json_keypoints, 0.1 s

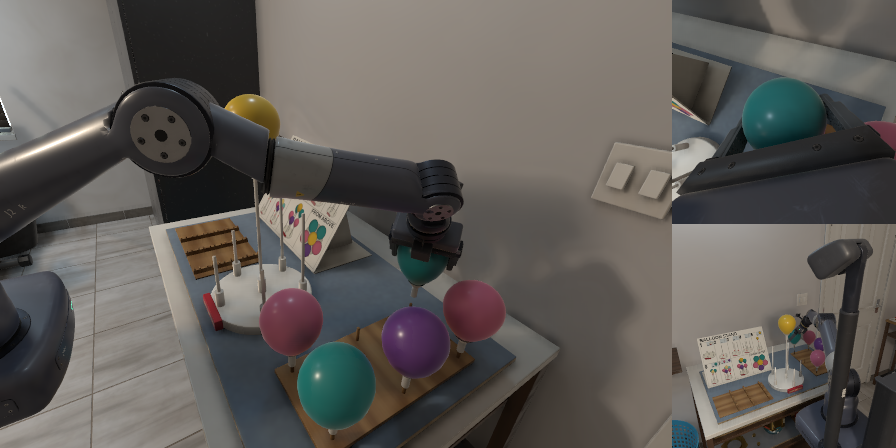R 774 -192 1006, 46 35 -82, 58 -82 -2, 98. Base. Camera 321 -549 1340, 50 74 -45, 84 -54 5
{"arm": {"points": [719.2, -233.5, 1103.9, 740.3, -143.8, 1007.0, 808.3, -240.3, 1004.3]}, "base": [0.0, 0.0, 0.000]}

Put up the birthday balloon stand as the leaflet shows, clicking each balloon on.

{"arm": {"points": [718.9, -232.4, 1103.9, 742.7, -146.6, 1006.9, 805.1, -235.3, 1004.4]}, "base": [0.2, 0.0, 0.001]}
